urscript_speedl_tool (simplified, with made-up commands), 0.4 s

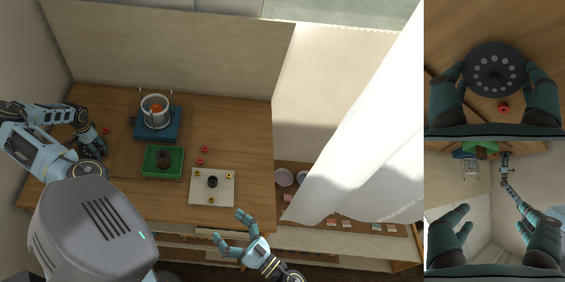R 92 832 275, -71 0 70, -70 0 -71, 80, tips 19 -48 131, 19 48 131, -19 48 131, -19 -48 131. L -433 1033 659, 0 100 0, -83 0 55, 101, tips 19 59 132, 19 -58 132, -19 -59 133, -19 59 133. Base. Camera 1052, 4 82 57, 100 -5 0

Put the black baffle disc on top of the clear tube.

right: speedl(in_tool([0.000, 0.000, 0.000, 0.00, 0.00, 0.00]), a=5)
right: rq_move(72)
right: set_thumb([0.000, 0.000, 0.000])
right: set_index([0.000, 0.000, 0.000])
right: set_middle([0.000, 0.000, 0.000])
right: set_ring([0.000, 0.000, 0.000])
left: speedl(in_tool([0.002, 0.000, -0.007, 0.00, 0.00, 0.00]), a=5)
left: rq_move(58)
left: set_thumb([0.000, 0.000, 0.000])
left: set_index([0.000, 0.000, 0.000])
left: set_middle([0.000, 0.000, 0.000])
left: set_ring([0.000, 0.000, 0.000])
set_base([0.000, 0.000, 0.000])
